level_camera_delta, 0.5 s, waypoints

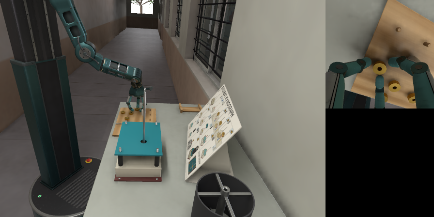R -122 561 1125, 0 100 0, -4 0 -100, 40, tips 0 -28 153, 25 14 152, -25 14 152. Base. Camera 586, 3 44 90, 100 -6 0

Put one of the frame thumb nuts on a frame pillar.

R500500500500500500487t500508500i494497500m506497500 B500500500
